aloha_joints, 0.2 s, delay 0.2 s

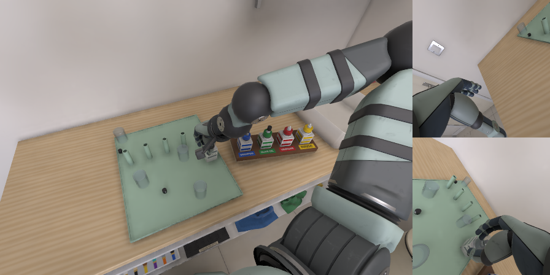R joints 154 49 37 140 56 11 -11, 419 -234 154, -1 0 -100, 100 -1 -1, 28, tips 13 19 104, 19 60 105, 5 59 105, -8 34 55. L joints 158 -8 -42 124 -39 -5 -15, 458 325 204, 0 0 -100, -100 0 0, 81, tips 13 10 103, 18 -89 104, 3 -89 105, -11 -90 102. Torso joints 668. Base. Head -33 48. Camera 120 -45 599, 56 -36 -75, -54 -84 0
[2.751, -0.137, -0.731, 2.161, -0.680, -0.089, -0.259, 1.00, 0.013, 0.010, 0.103, 0.018, -0.089, 0.104, 0.003, -0.089, 0.105, -0.011, -0.090, 0.102, 2.689, 0.861, 0.649, 2.439, 0.985, 0.184, -0.187, 0.34, 0.013, 0.019, 0.104, 0.019, 0.060, 0.105, 0.005, 0.059, 0.105, -0.008, 0.034, 0.055, 0.668, 0.000, 0.000, 0.000, -0.574, 0.845]

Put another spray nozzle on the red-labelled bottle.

[2.755, -0.142, -0.729, 2.165, -0.680, -0.089, -0.256, 1.00, 0.013, 0.010, 0.103, 0.018, -0.089, 0.104, 0.003, -0.089, 0.105, -0.011, -0.090, 0.102, 2.692, 0.869, 0.646, 2.441, 0.986, 0.185, -0.192, 0.34, 0.013, 0.018, 0.104, 0.020, 0.059, 0.105, 0.005, 0.059, 0.105, -0.008, 0.034, 0.055, 0.668, 0.013, 0.102, 0.001, -0.574, 0.845]
